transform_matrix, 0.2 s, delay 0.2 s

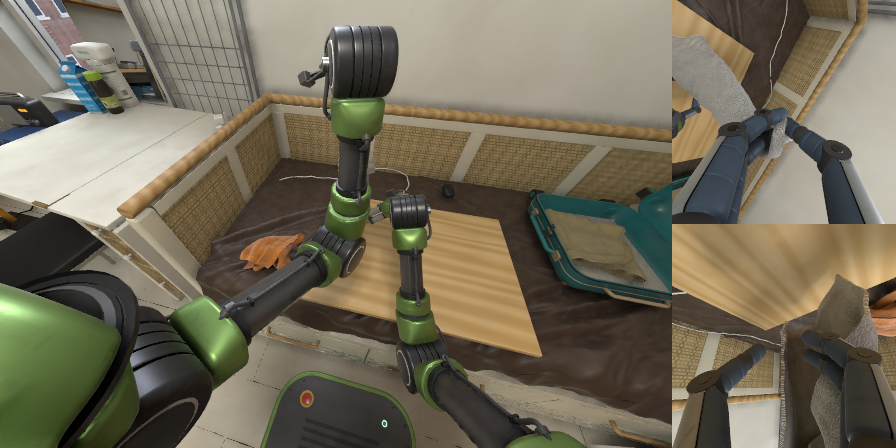R 647 23 203, 43 51 -74, -81 58 -7, 40, tips 0 -29 145, 12 28 146, -12 28 147. L 642 129 540, 71 14 -69, 59 41 69, 0, tips 0 4 145, 12 -4 147, -12 -5 147. Base. Head 14 48. Camera 110 19 719, 65 16 -74, 24 -97 0
right matrix: -0.391 -0.813 0.432 0.647 -0.634 0.578 0.514 0.023 -0.667 -0.073 -0.741 0.203; gripper: 0.040; thumb: 0.000 -0.029 0.145; index: 0.012 0.028 0.146; middle: -0.012 0.028 0.147
left matrix: -0.374 0.594 0.712 0.642 0.904 0.406 0.136 0.129 -0.208 0.695 -0.688 0.540; gripper: 0.000; thumb: 0.000 0.004 0.145; index: 0.012 -0.004 0.147; middle: -0.012 -0.005 0.147
base: 0.000 0.000 0.000
head: 0.243 0.836

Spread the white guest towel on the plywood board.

left matrix: -0.374 0.594 0.712 0.642 0.904 0.406 0.136 0.129 -0.209 0.695 -0.688 0.540; thumb: 0.000 -0.025 0.126; index: 0.012 0.019 0.133; middle: -0.012 0.018 0.134
head: 0.241 0.837
